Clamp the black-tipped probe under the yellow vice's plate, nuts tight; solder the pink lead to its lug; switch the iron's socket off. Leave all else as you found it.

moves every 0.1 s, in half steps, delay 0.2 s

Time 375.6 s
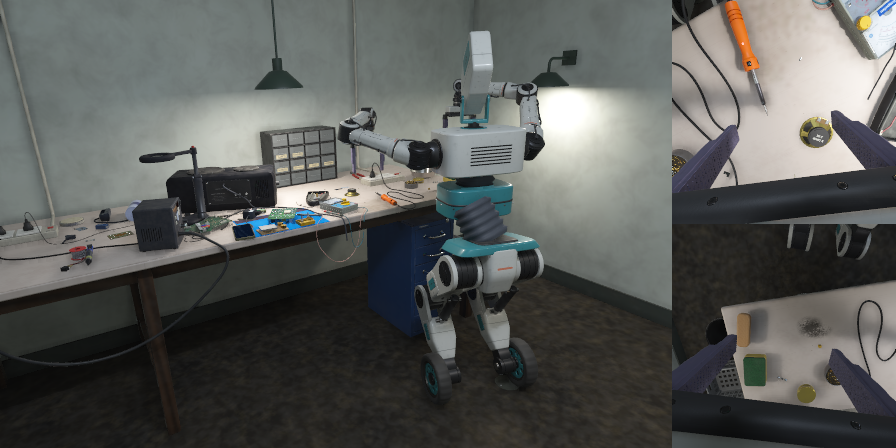C519 R648588800500600500403500477128e710532760 L535615783500600500403500477128e511559713

hold
L491498486502494500500
L476492465504486501500
L460486439507478503500
L449482419507472503500
L440480407507468503500
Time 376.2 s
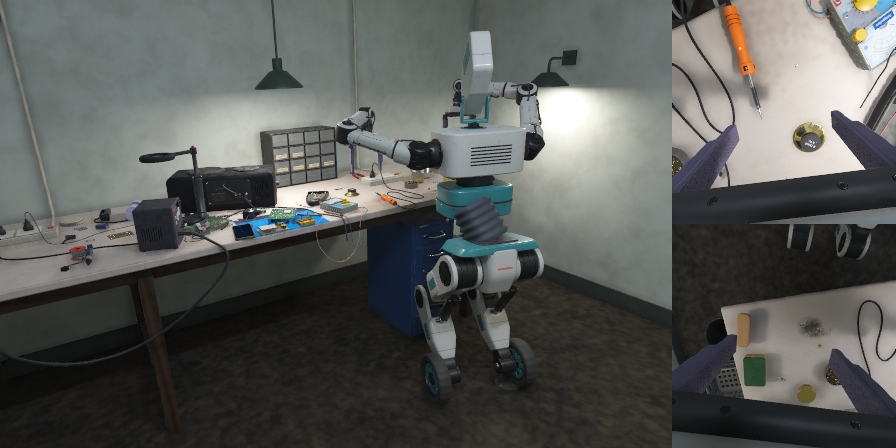C519 R648588800500600500403500477128e710532760 L530614776499600503405500468128e506560704

L435480402507464505500
L434480400507464505500
L434480400507464505500
L434480400506464507500
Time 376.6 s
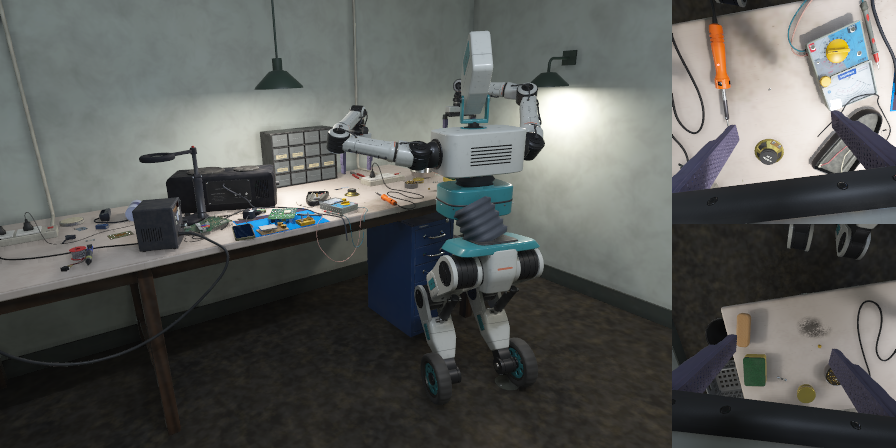C519 R648588800500600500403500477128e710532760 L517609755494599509417501445128e499566681

L434480400506464507500
L450484423503472505500
L472492459501486504500
L488496482498494502500
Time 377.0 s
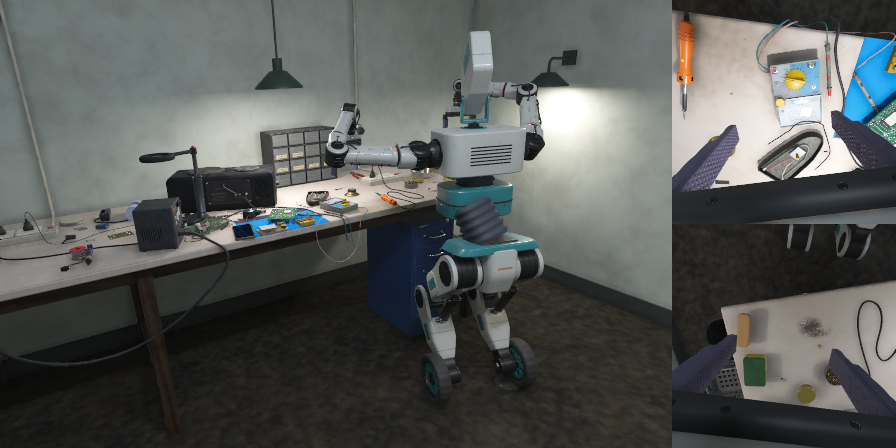C519 R648588800500600500403500477128e710532760 L504605735488598513433501426128e498575662

L491498488498496500500
L491500488498496500500
L493500489500496500500
L493498489500496502500
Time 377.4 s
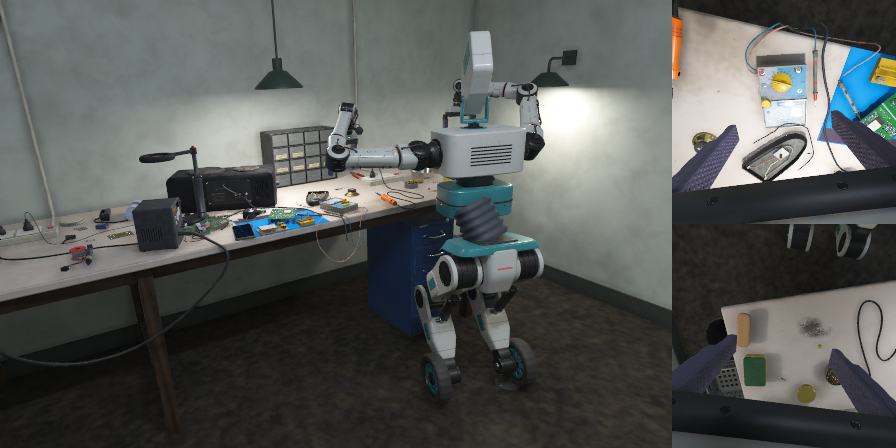C519 R648588800500600500403500477128e710532760 L501605731486598512436500423128e499577660

L491496488500496502500
L491496486500496500500e502504491
L491496488500494500500e504502491
Re500498498 L491496488500494502500e504490483
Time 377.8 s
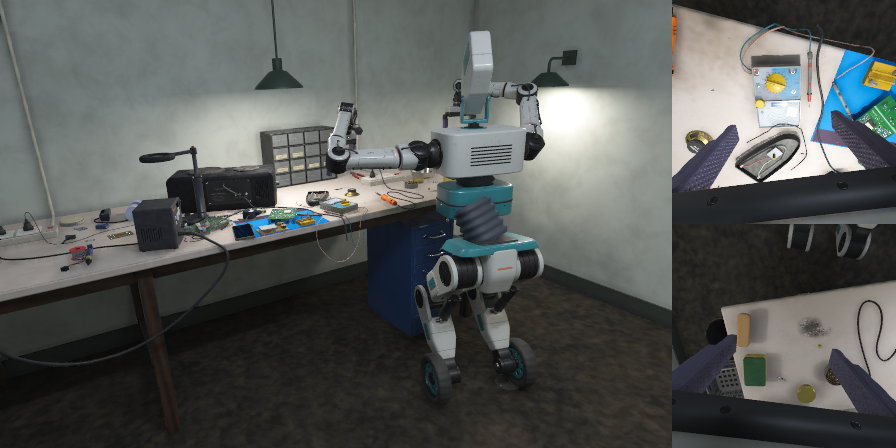C519 R648588800500600500403500477128e710532760 L499604729485598512438500421128e499578658

L493498487500496502500
L491496486500496502500
L490494484500496502500
L493496485500496502500
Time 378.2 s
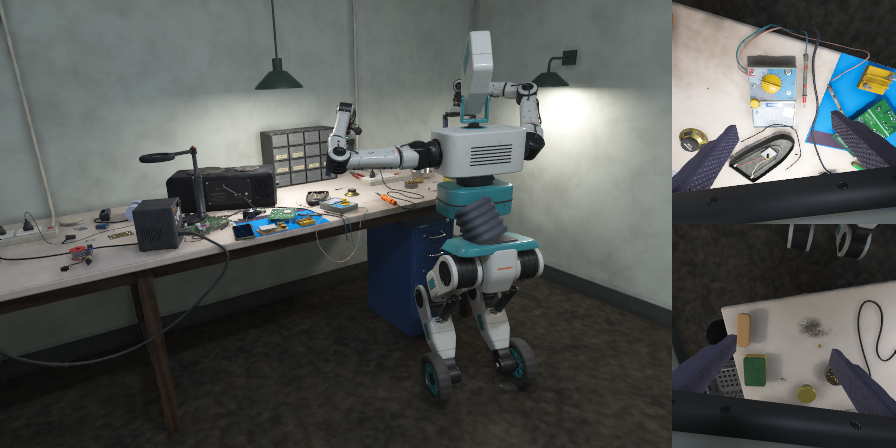C519 R648588800500600500403500477128e710532760 L498604726484598512441500419128e500577655

L491498488500496502500
L488496482500492502500
L466490450503482503500e518496451
L444484416506470507500e534484414
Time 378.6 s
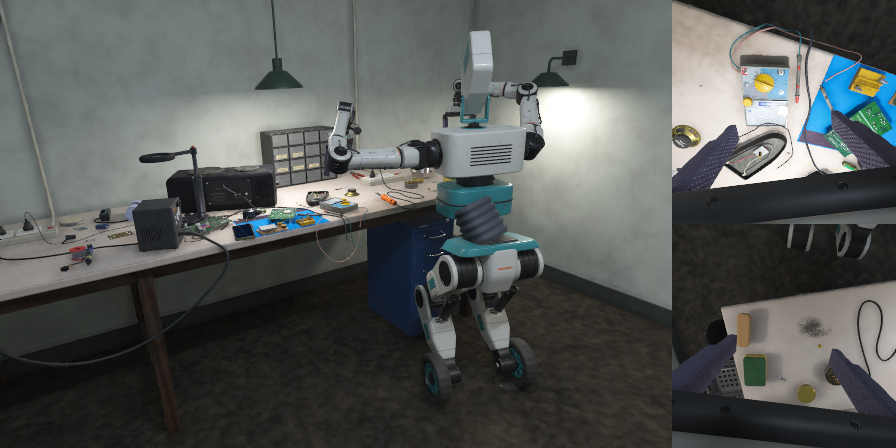C519 R648588800500600500403500477128e710532760 L496603723482598512445500417128e501577652

L436480398504466509500e550462396
L436480398504464509500e563444399
L437478402502466510500e571438408
L437478406502468510500e573436426
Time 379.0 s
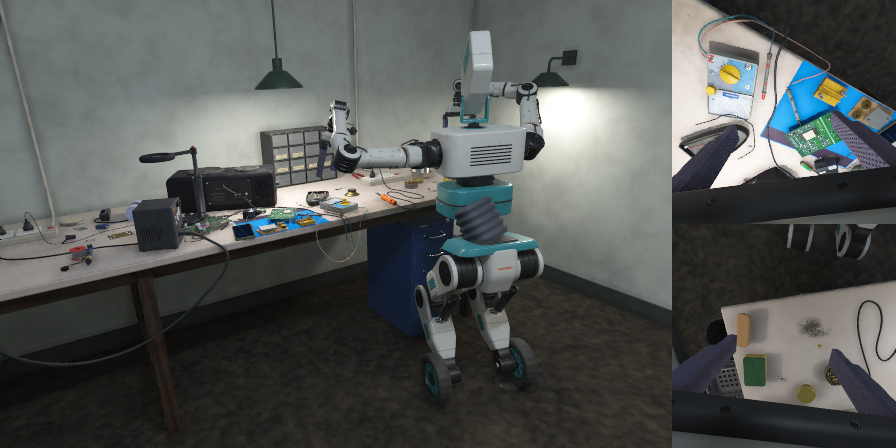C519 R648588800500600500403500477128e710532760 L484600705475596510463500407128e507573636

L446482416502470508500e564446447
L455484428502474508500
L465488444499480506500
L472492459499486504500
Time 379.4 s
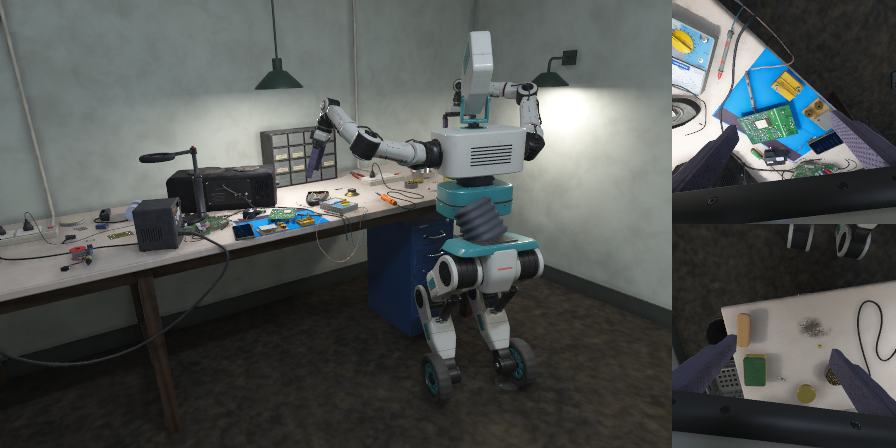C519 R648588800500600500403500477128e710532760 L471595684467594504488500401128e524559618

L484498477
L496500493500498502500
L500500500
hold
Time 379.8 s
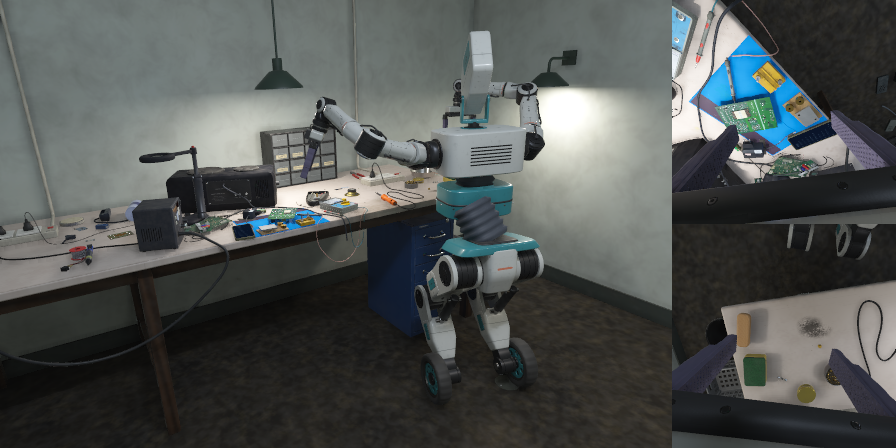C519 R648588800500600500403500477128e710532760 L467594678465593502495500400128e526559617

L500496498
L495482485499496504500
L487462470500492510500
L482442455500488516500
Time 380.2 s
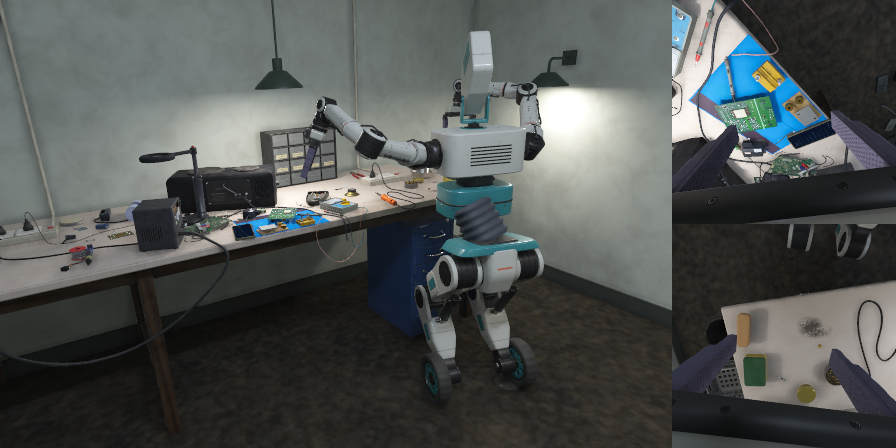C519 R648588800500600500403500477128e710532760 L466592677463593501496500400128e527558616

L476430442501486520500
L473422436499486521500
L473418434499484521500
L475420436499484521500
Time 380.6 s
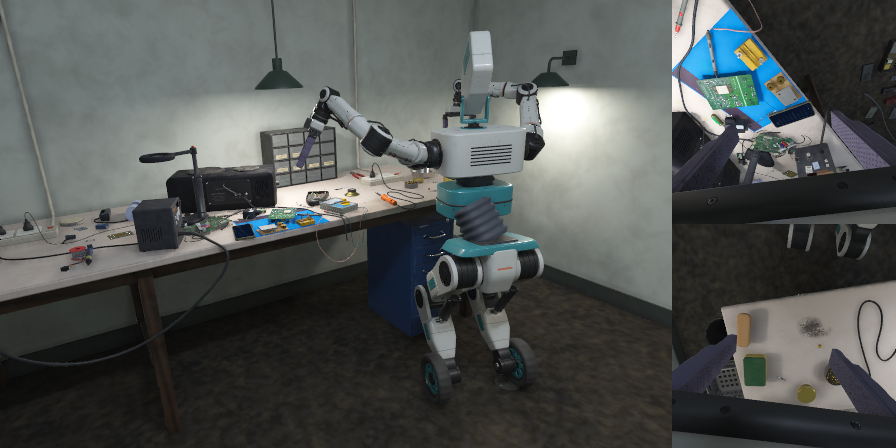C519 R648588800500600500403500477128e710532760 L462578665451587497505500400128e533555613

L478424439497486521500
L480434447496488519500
L482446457497490515500e508492498
L486458464498492511500e494504501
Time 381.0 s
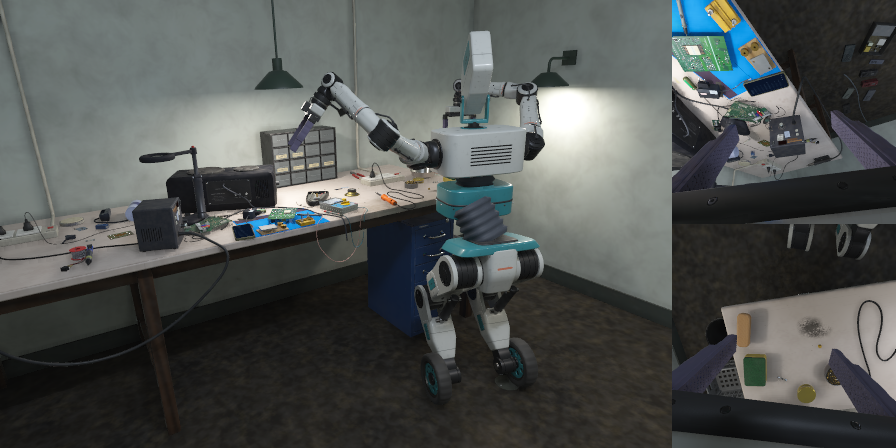C519 R648588800500600500403500477128e710532760 L457561652439579490516500401128e538550612

L488468474498494509500e488512503
L493484487e490508502
L499496496498498502500
L500500500
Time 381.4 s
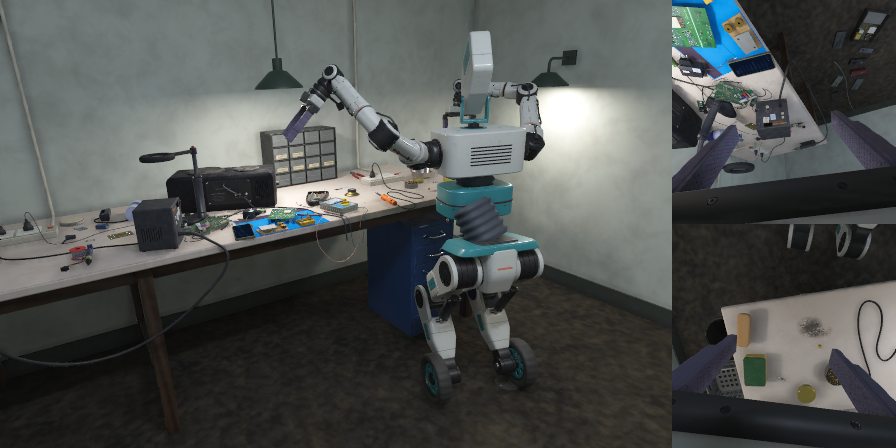C519 R648588800500600500403500477128e710532760 L454554646435575487520500402128e536552612

hold
hold
L498502502502500500500
L496504511504500499500
L495508524508502500500
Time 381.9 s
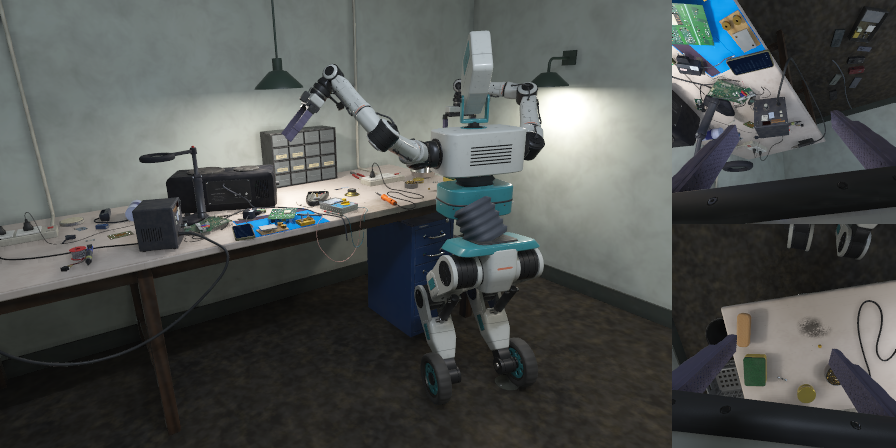C519 R648588800500600500403500477128e710532760 L454554647435574486521500402128e536552612

L494512536512502499500e495502503
L492516547516504498500e493500506
L491520561520504498500e489502507
L493524576526504496500e485504507
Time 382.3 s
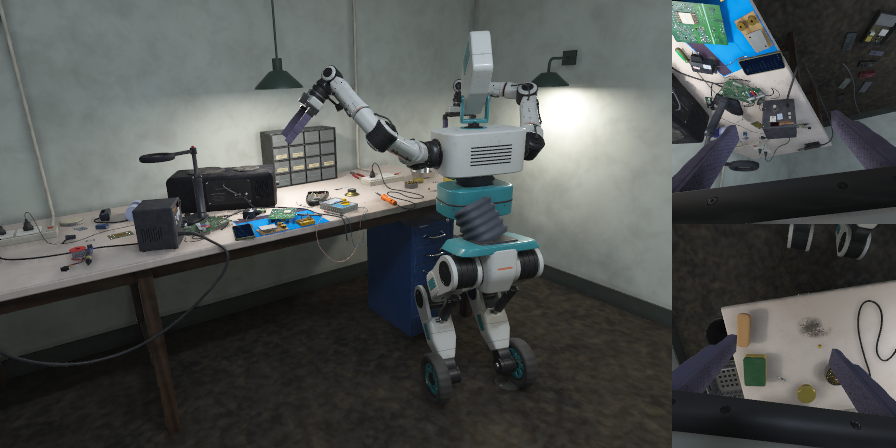C519 R648588800500600500403500477128e710532759 L453557654435576494519509402128e535552613

L495526585530504495500e482506510
L501530596535504492500e482508510
L506532609538504487500e480506513
L514532618543502482500e477506516
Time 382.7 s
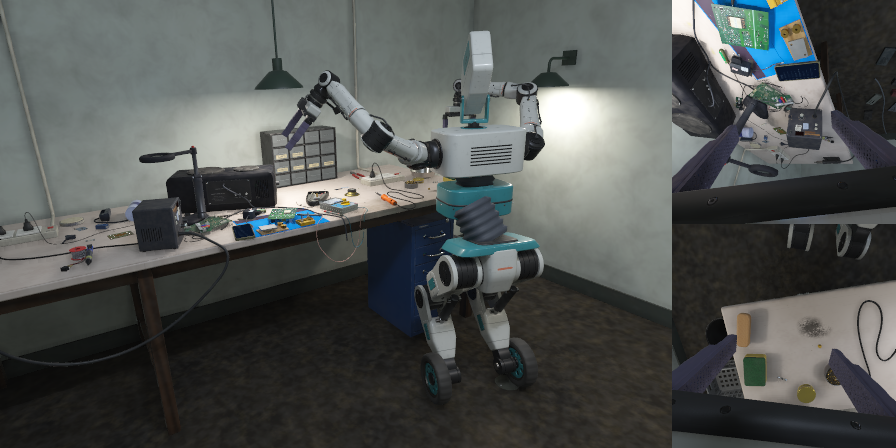C519 R648588800500600500403500477128e710532760 L452562673438578513518529406128e531553615

L523532626548502477500e475510516
L533530634551500472500e473512518
L544526638554498465500e472514521
L557522641554496457500e470514523
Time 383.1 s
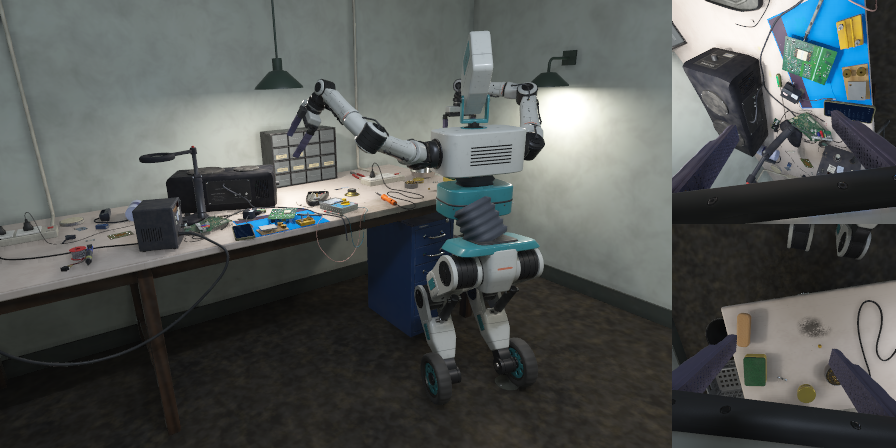C519 R648588800500600500403500477128e710532760 L456569700451578540525556421128e526554619

L565516641556494448500e470514523
L575510641556490438500e469516526
L582502635553488428500e469518527
L587492630550486421500e470518529
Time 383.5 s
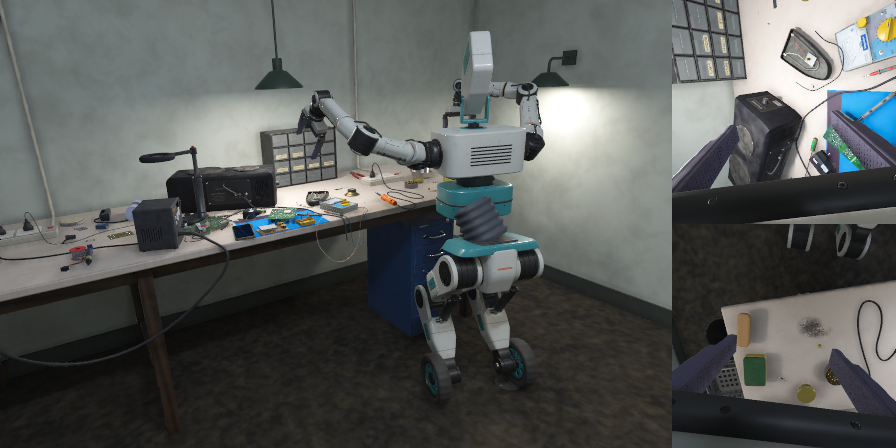C519 R648588800500600500403500477128e710532760 L470573731477569568554568450128e519557624

L587482622547484411500e468522532
L583474612544484404500e469524534
L577470604538482395500
L567468596530482387500
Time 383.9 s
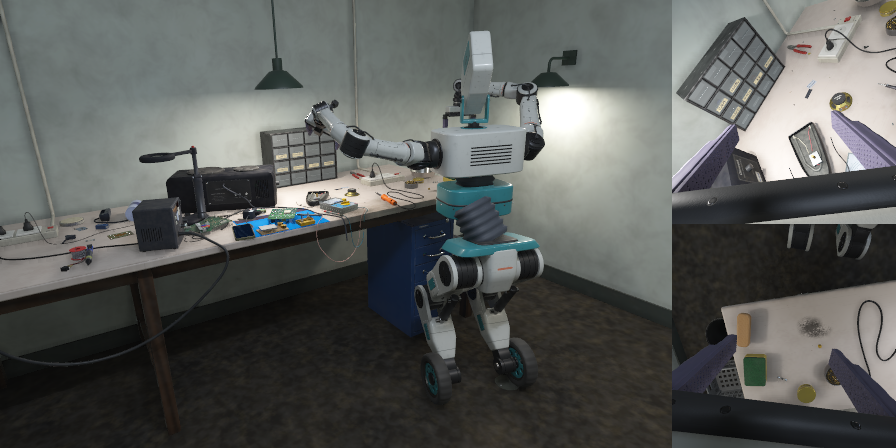C519 R648588800500600500403500477128e710532759 L489570758506546588593530478128e512561632

L554466586524482382500
L541470579519480377500
L525478574514480372500
L512488569509482367500
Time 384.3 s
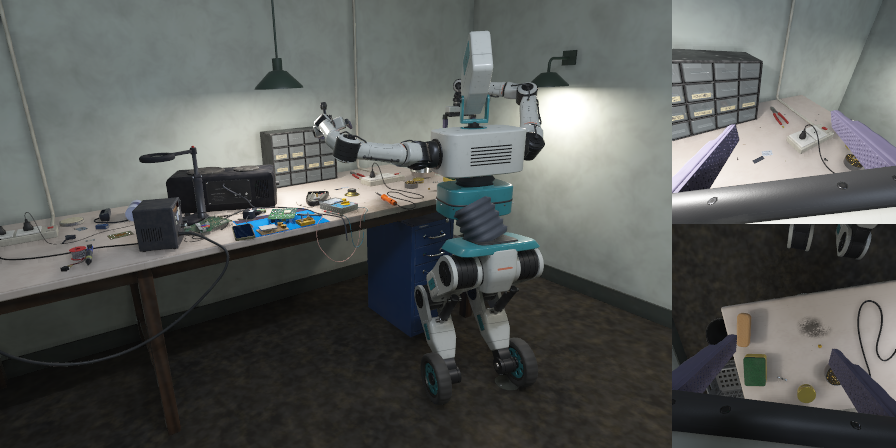C519 R648588800500600500403500477128e710532760 L501564777520516597585447491128e506566640

L500498564506482363500
L489504558503480358500
L483508553500480354500
L484516549498482357500
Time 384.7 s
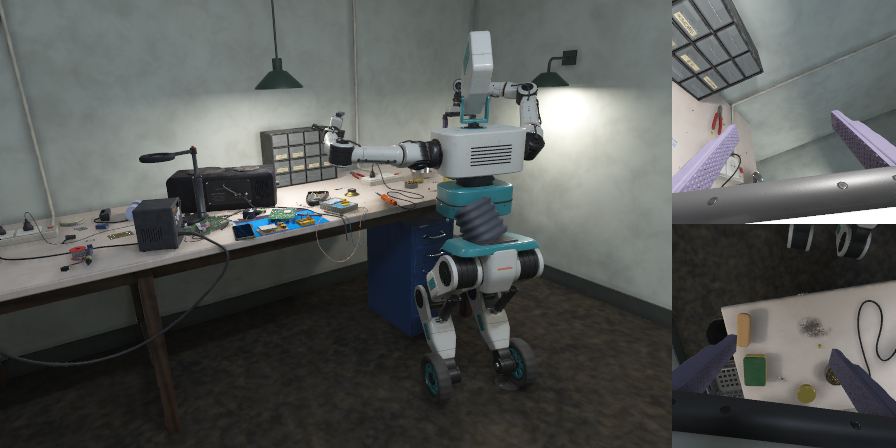C519 R648588800500600500403500477128e710532759 L502563790512496599511401494128e502571647

L493520541496484366500
L506524534494484374500
L521530528488486386500
L530528522486488403500
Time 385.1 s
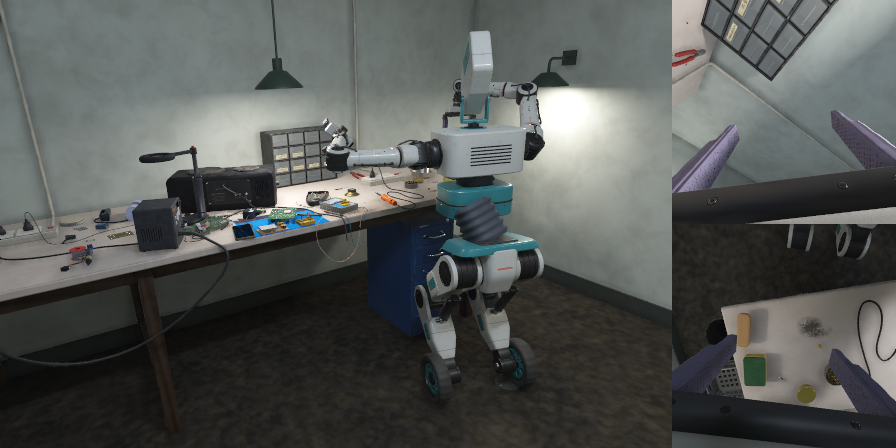C519 R648588800500600500403500477128e710532760 L500567800491497600413452491128e499578659

Re500500500 L526536515481486416500e496496538
L514554509474482424500e498488535
Re500500500 L505574505465476418500e497482542
Re500502500 L503590493458472425500e499478541
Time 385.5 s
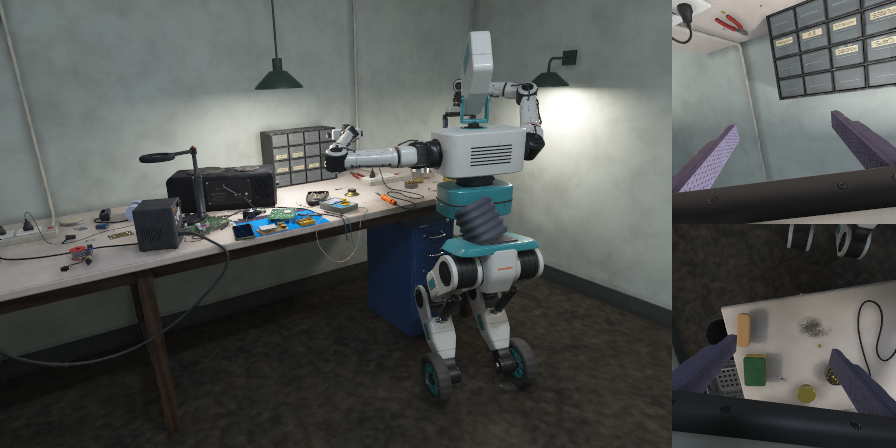C519 R648588800500600500403500477128e710532760 L505575804485519597403514482128e498579667

L503590479457468436500e502474536
L510582465454468443500e502474536
L518570455454468449500e503472532
L524560445455468455500e504470528
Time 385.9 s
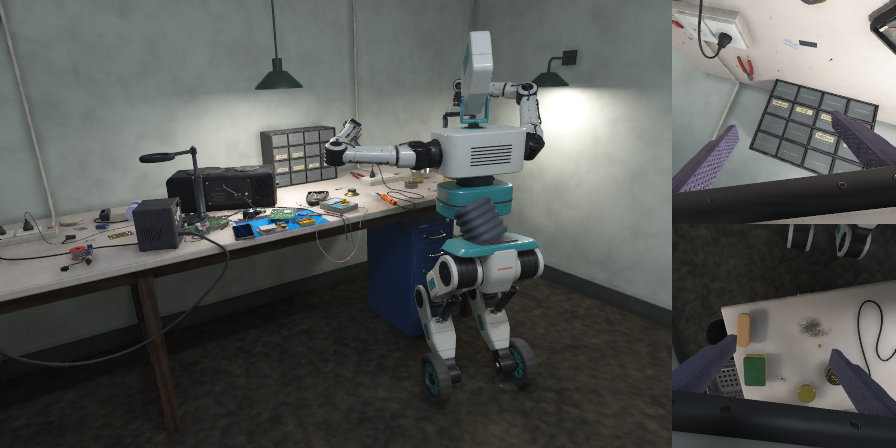C519 R648588800500600500403500477128e710532760 L506595800483557580428549450128e498574676

L525546437457468463500e505468523
L525534431458470469500e508460519
L523522429459472472500e508464517
L521512430462474476500e509464514
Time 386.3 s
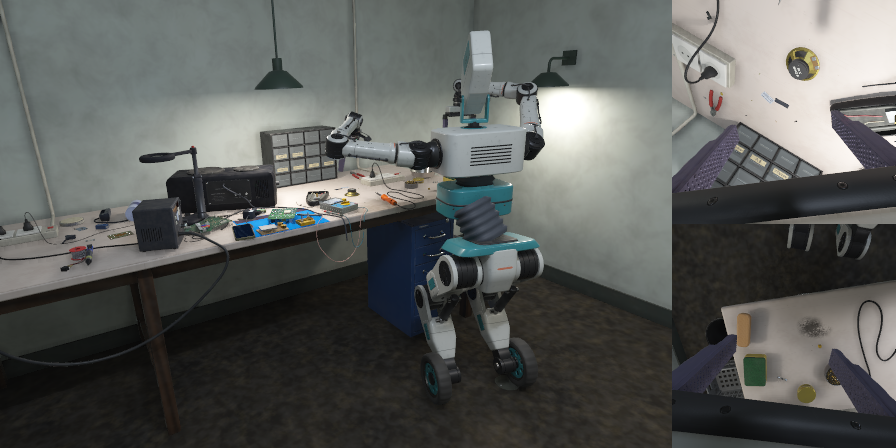C519 R648588800500600500403500477128e710532760 L512605786488584553459545421128e499566680

L521506430463476482500e509466510
L519496430466476485500e508470508
L518492436470478486500e508474506
L514488444473480490500e509472504
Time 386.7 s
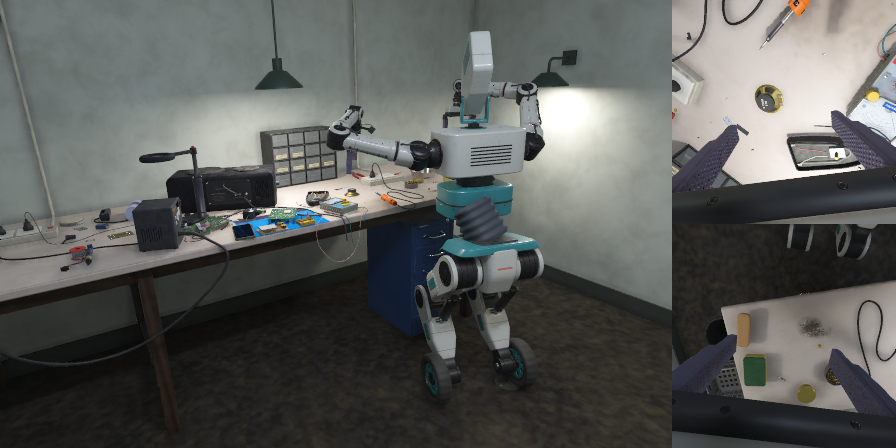C519 R648588800500600500403500477128e710532760 L516606771494596527482525405128e501559682

L513486448476484493500e509474504
L510484455478486495500e507480505
L508486461483488496500e506482501
L507490470487490497500e506484499
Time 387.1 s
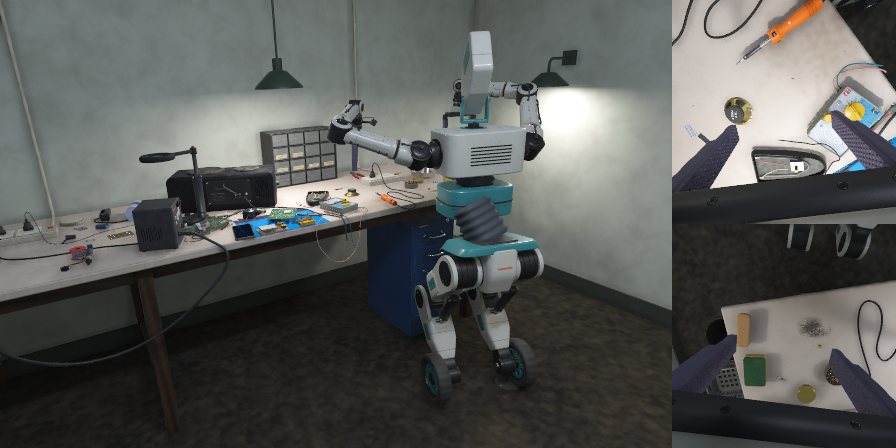C519 R648588800500600500403500477128e710532760 L519603759498600508496508400128e502554683

L505492476489494498500
L503494485493496497500
L501496494
hold
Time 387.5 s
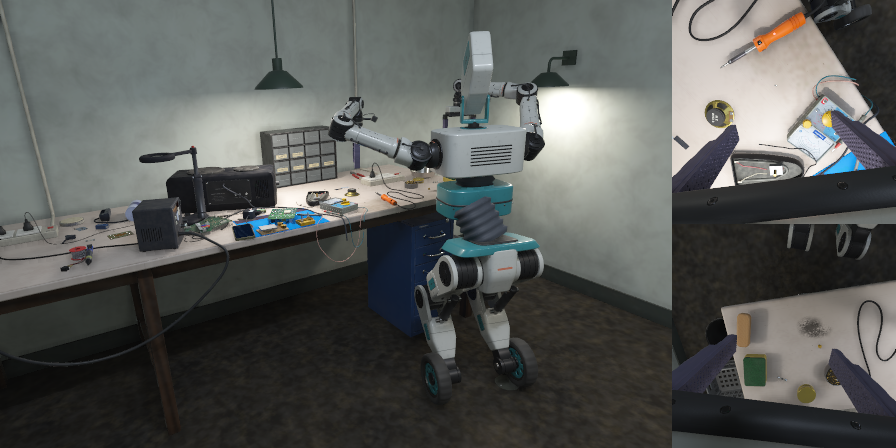C519 R648588800500600500403500477128e710532760 L520602754499600501501501400128e503552683

hold
hold
B500500503
B500500507
B500500513
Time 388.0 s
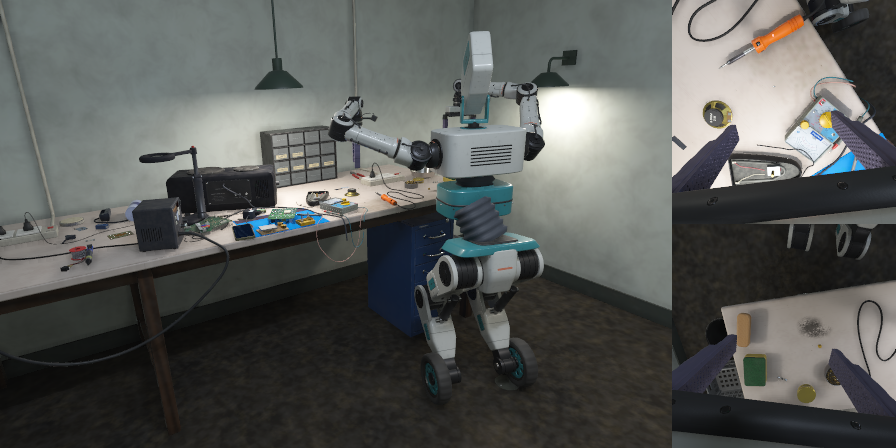C519 R648588800500600500403500477128e710532760 L520601754500600500502500400128e503552682

B500500519
B500500525
R498500500 L500500498 B500500530
B500500535
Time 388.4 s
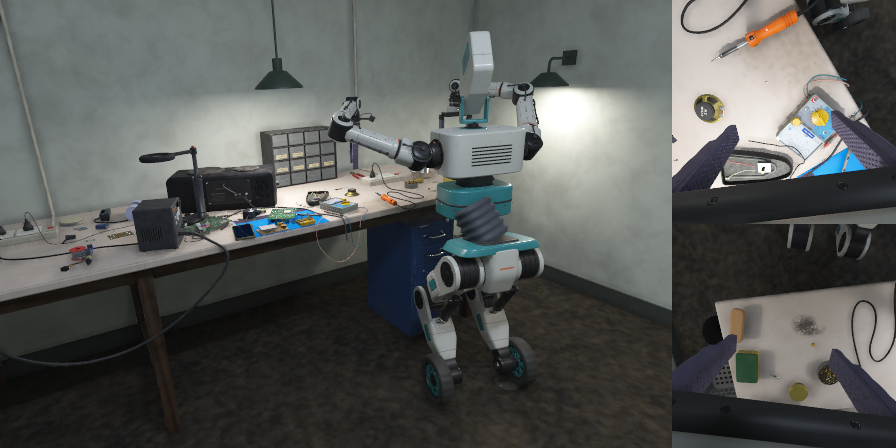C519 R640588801500600500404500472128e705532764 L516601747500600500508500400128e503552675

B500500541
B500500546
B500500550
B500500555
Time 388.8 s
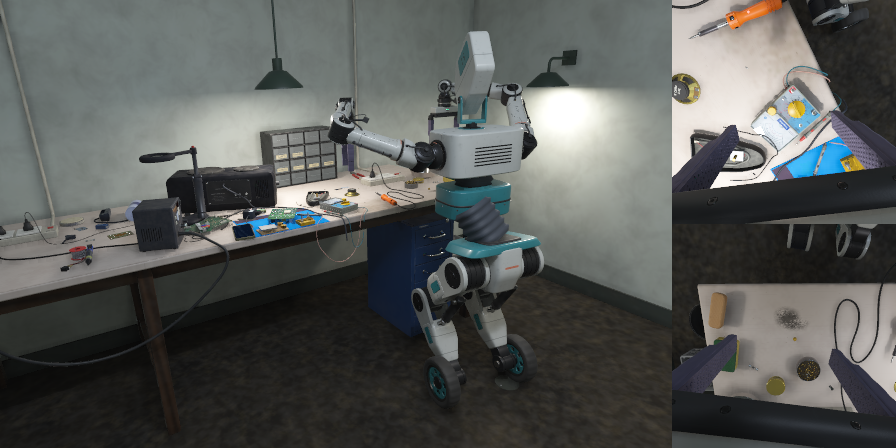C519 R625588800500600500408500460128e693532771 L508601731500600501520500402128e504552658

B500500559
R498500498 L500500498 B500500563
B500500567
B500500570
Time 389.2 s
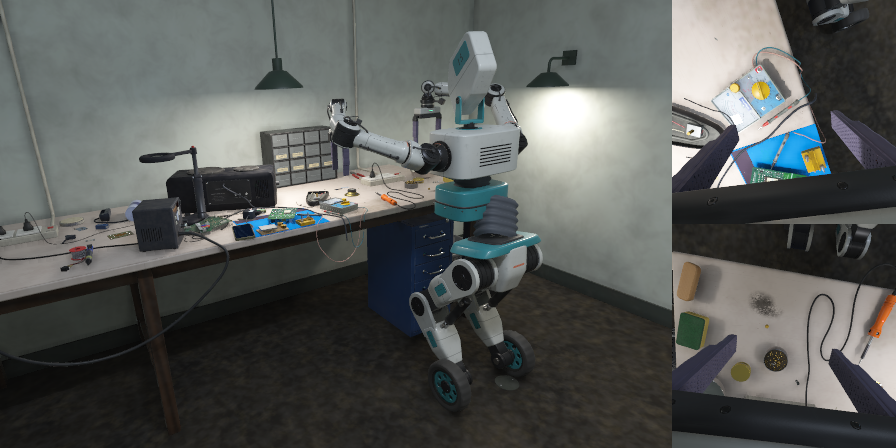C519 R602588796500600500417500445128e675532780 L500601707500600501537501407128e509552635

B500500573
B500500576
B500500579
B500500581
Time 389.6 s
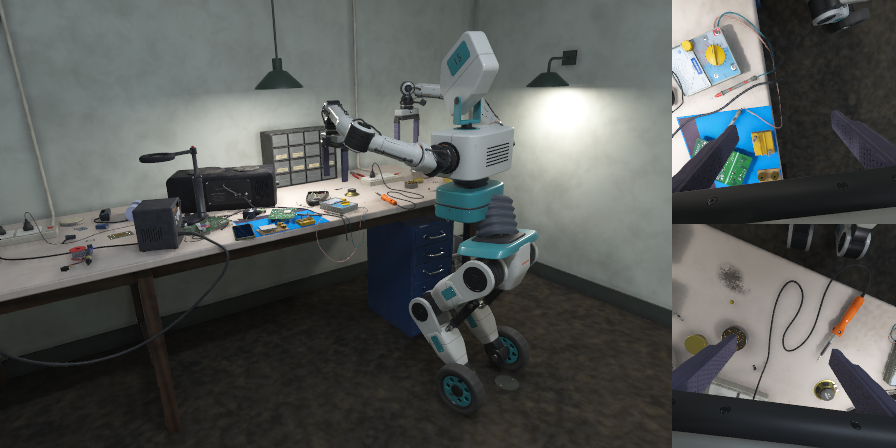C519 R576588785500600500431500427128e650532786 L496601676500600501557501418128e521552607

B500500582
B500500583
B500500584
B500500585
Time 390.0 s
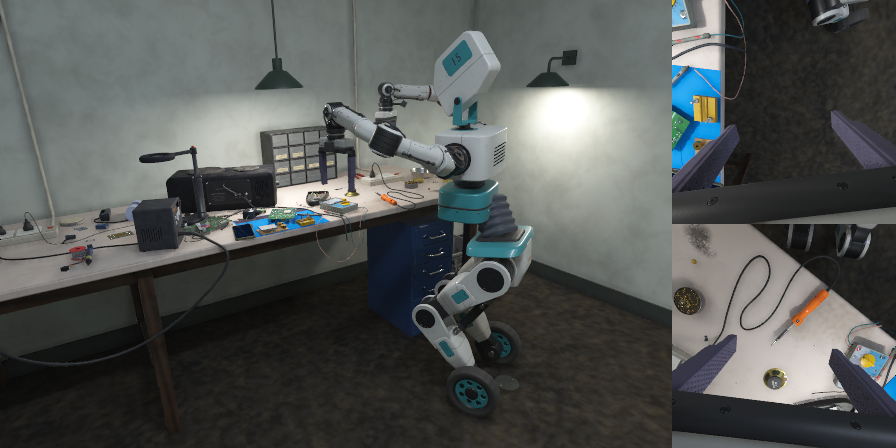C519 R550588767500600500451500413128e622532785 L500601641500600501575501434128e541552580

B500500585
B500500585
B500500584
B500500583
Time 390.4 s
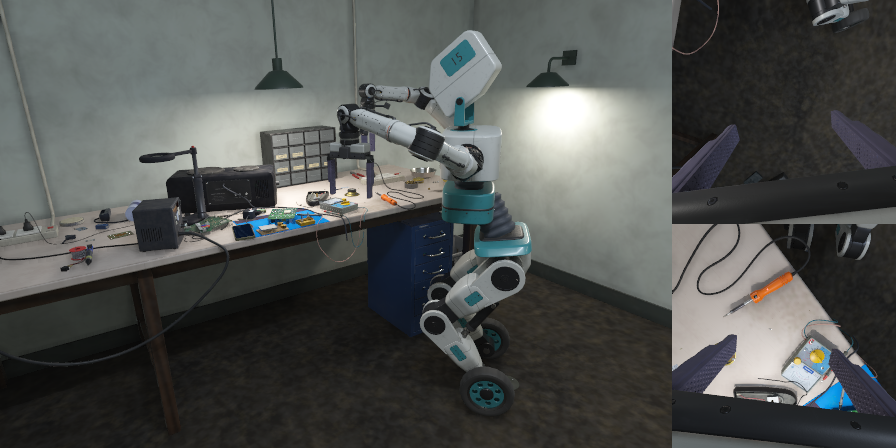C519 R529588741500600500476500403128e594532778 L513601607500600501590501456128e569552559

B500500581
B500500579
B500500577
B500500575
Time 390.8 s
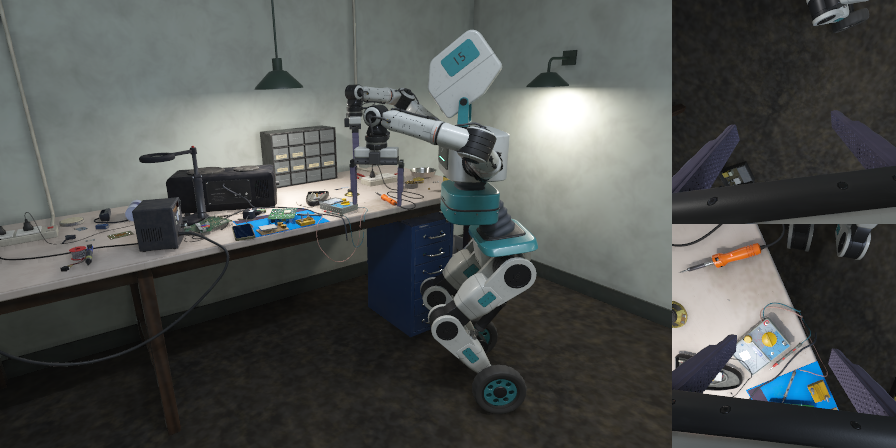C519 R516588712500600500501500400128e570532764 L534601578499600501598501480128e600552546

B500500572
B500500568
B500500565
B500500561
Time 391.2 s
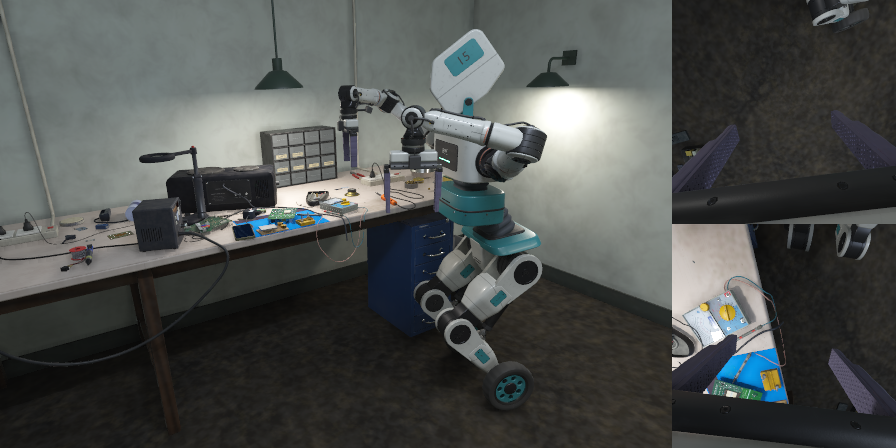C519 R511588685500600500523500403128e552532747 L558601558499600500600501502128e629552541

B500500557
B500500553
L500500500500500498500 B500500548
R500500502 B500500543
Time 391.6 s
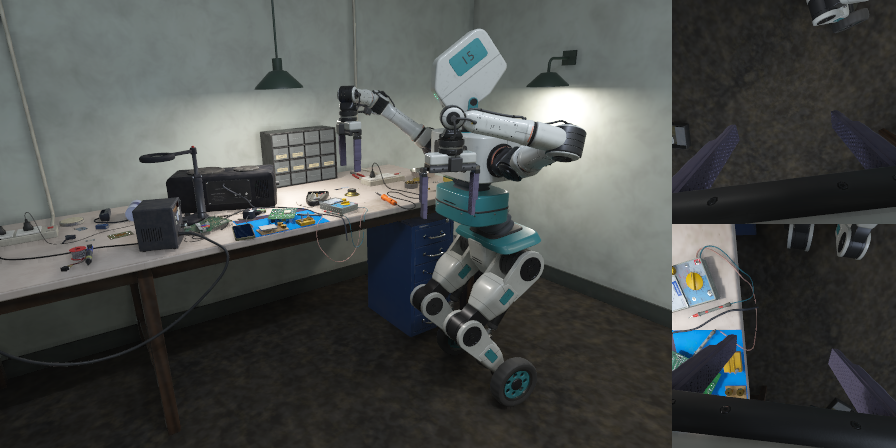C519 R511588663500600500540500408128e540532731 L580601546499600500598501519128e653552542

L498500500 B500500538
B500500533
B500500527
R498500500 B500500521
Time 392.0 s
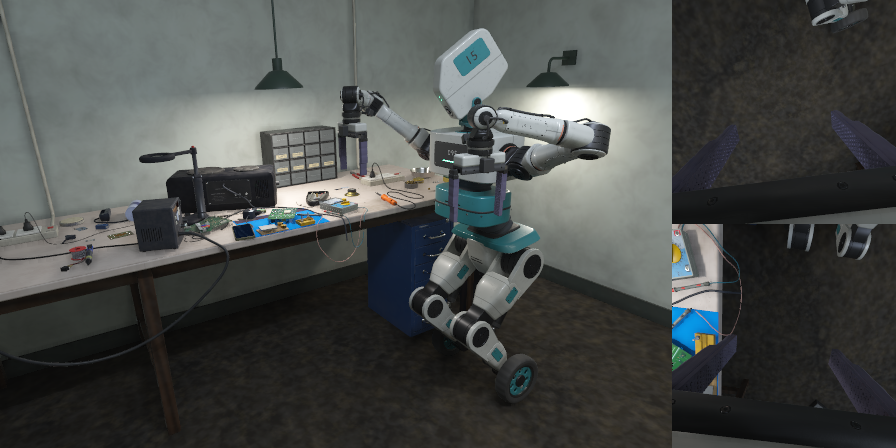C519 R513588648500600500550500414128e534532719 L596601540500600500595500531128e668552544

B500500516
R498500502 L498500500 B500500510
B500500505
B502500501
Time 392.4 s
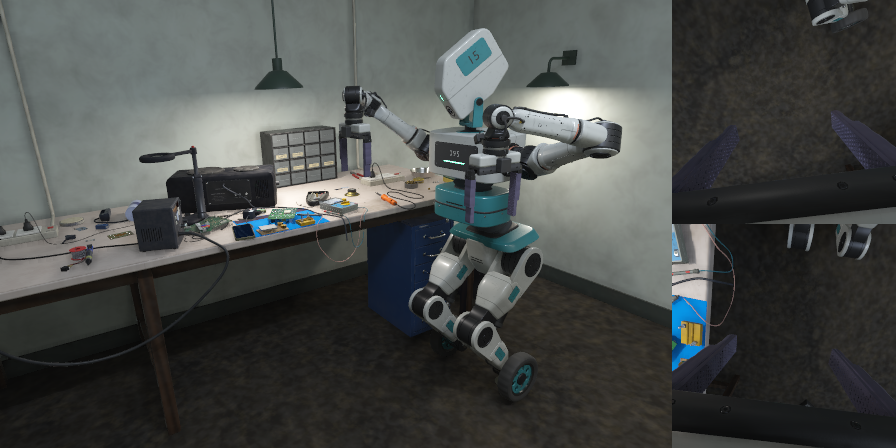C519 R515588642500600500555500416128e532532714 L602601538500600500593500536128e675552546

B506500500
B512500500
B517500500
B522500499
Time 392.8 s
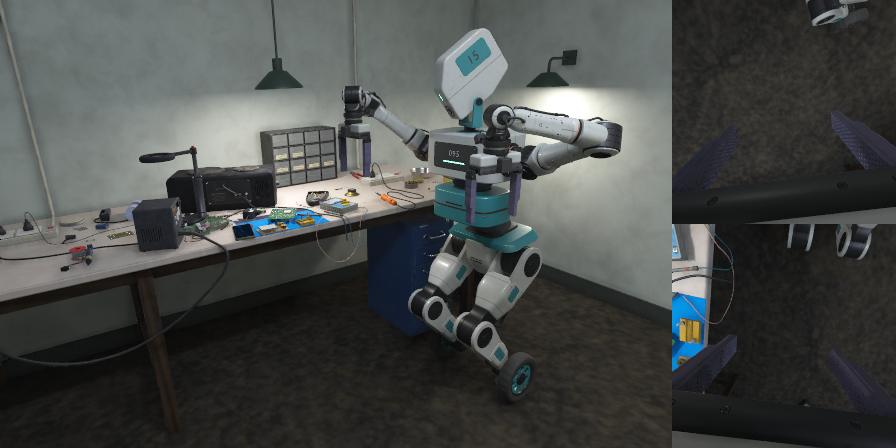C519 R513588641500600500555500416128e531532713 L601601537500600500593500536128e674552546

B527500499
B533500500
B537500500
B541500500
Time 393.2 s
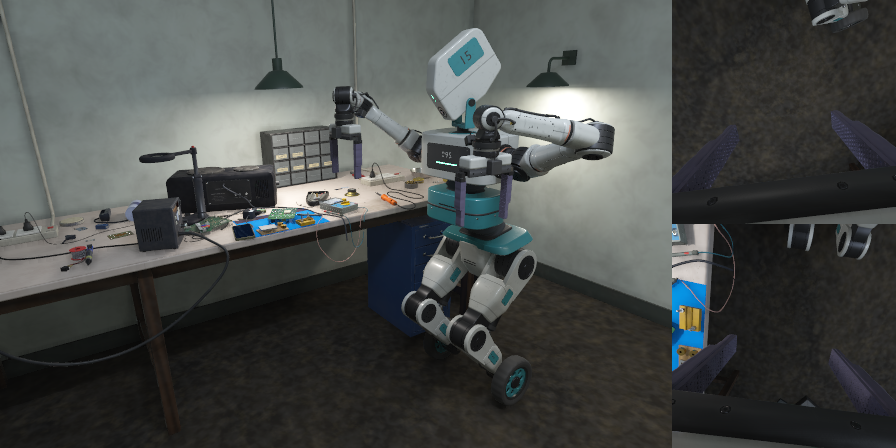C519 R503588634500600500555500416128e520532706 L591601530500600500593500536128e663552539

B545500500
B550500499
B554500499
B557500499
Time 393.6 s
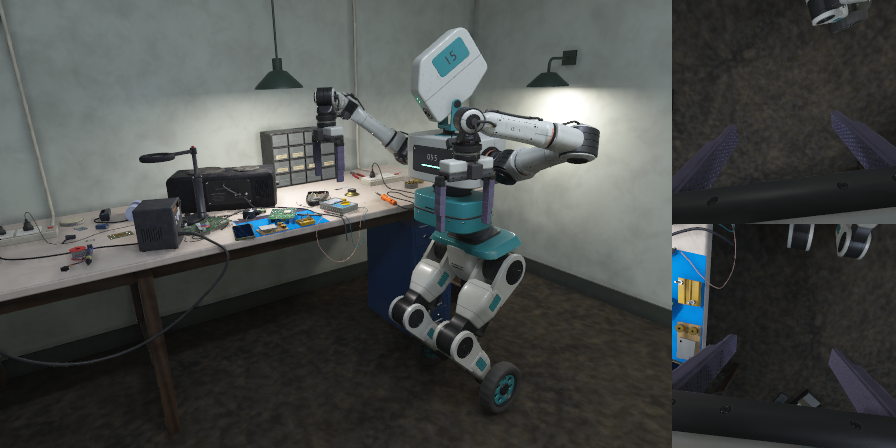C519 R486588623500600500554500416128e503532696 L574601520500600500593500536128e646552528

B560500500
B563500499
B566500499
B568500499
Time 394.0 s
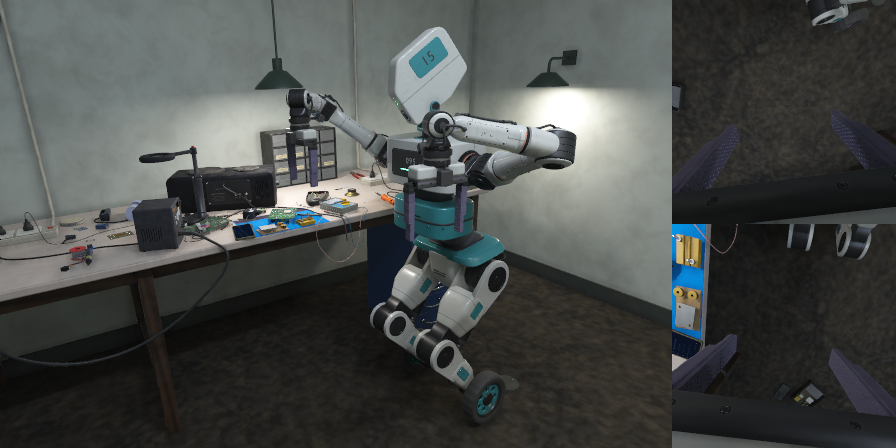C519 R464588609500600500554500416128e481532682 L551601505500600500593500536128e624552513

B569500500
B571500499
B573500499
B573500499
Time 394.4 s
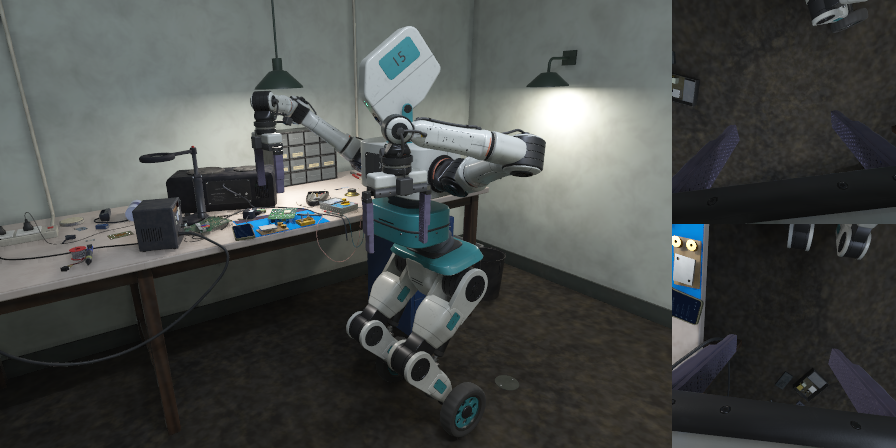C519 R442588595500600500554500416128e462532669 L529601491500600500593500536128e604552501

B573500499
L500500502 B574500499
B574500500
B573500500
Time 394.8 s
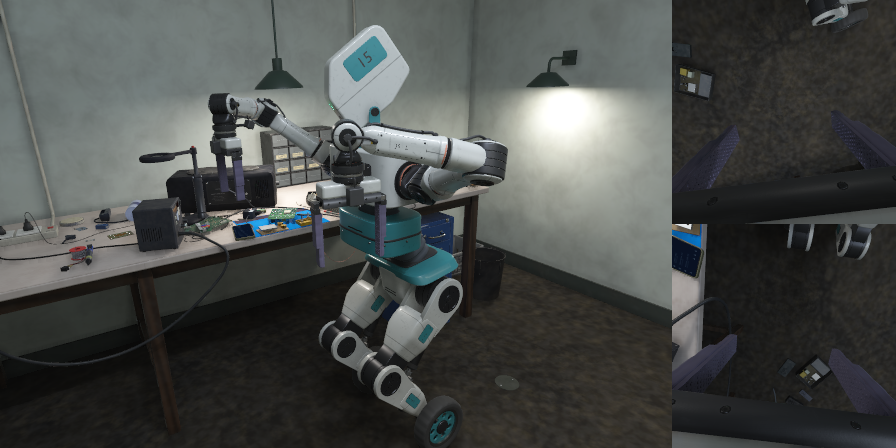C519 R411588576500600500554500416128e429532648 L498601471500600500594500535128e570552479

B571500499
B569500499
B568500499
B566500499
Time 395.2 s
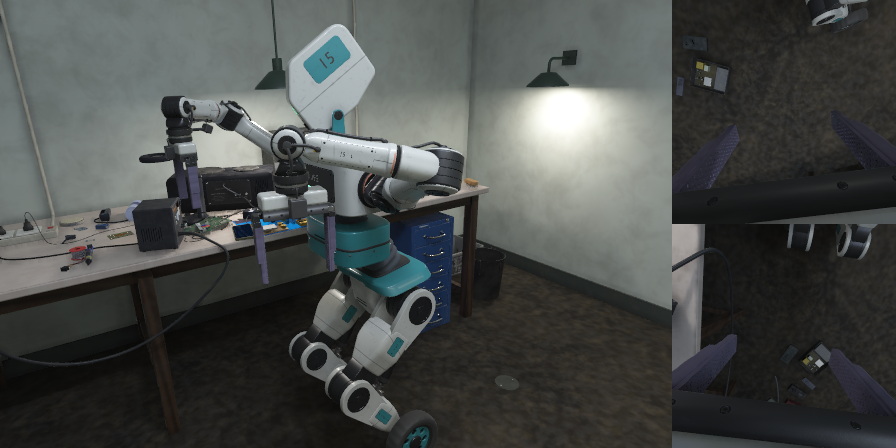C519 R384588559500600500554500416128e402532631 L471601454500600500594500535128e543552462

B563500499
B560500499
B557500500
B554500500
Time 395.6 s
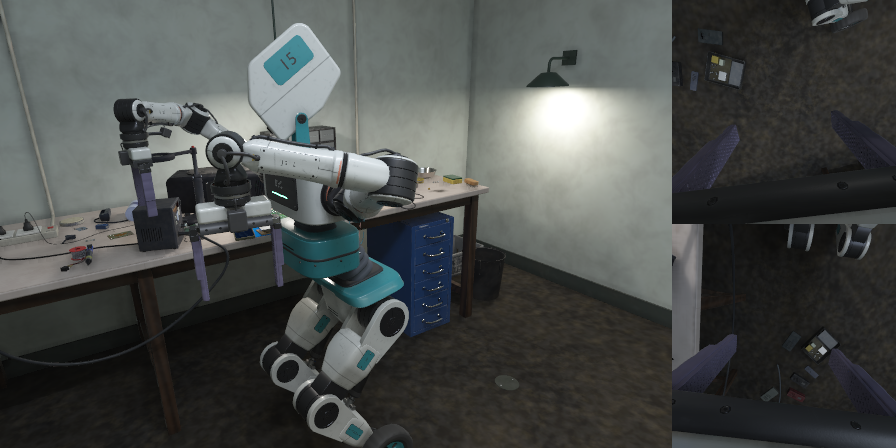C519 R360588544500600500553500415128e379532616 L447601439500600500594500535128e519552447

B550500499
B546500499
B541500500
B537500500
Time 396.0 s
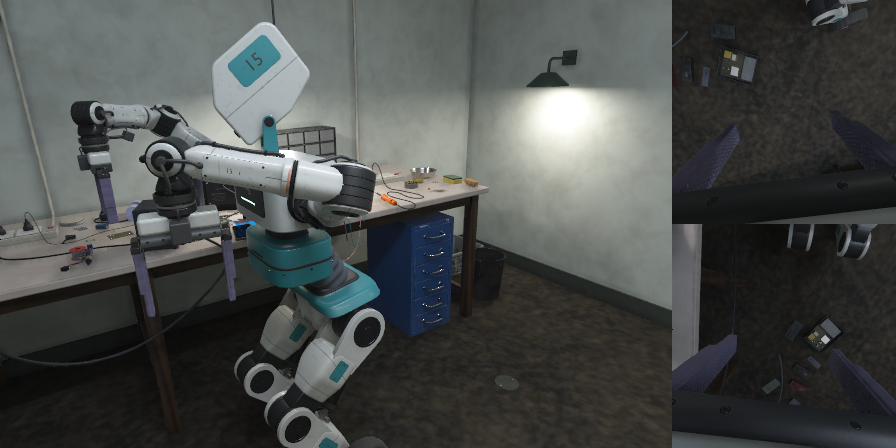C519 R341588533500600500553500415128e360532605 L427601428500600500594500535128e500552435

B532500500
B528500499
B523500499
B517500500
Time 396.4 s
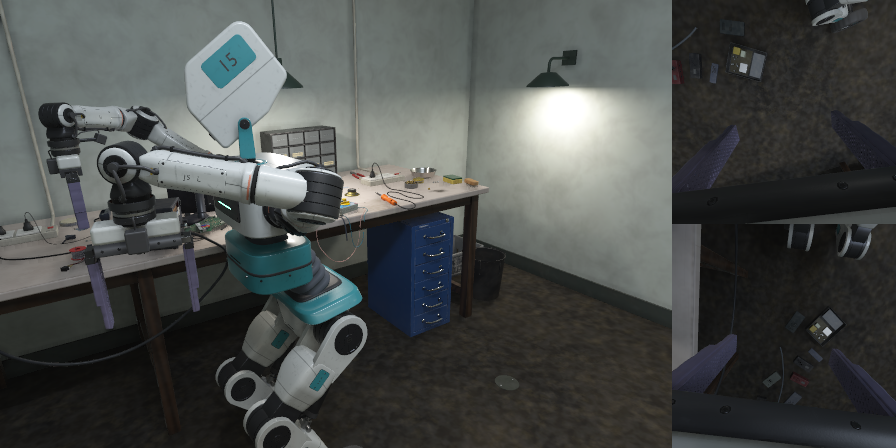C519 R329588525500600500553500415128e347532597 L415601420500600500594500534128e487552427

B512500500
B507500500
hold
hold
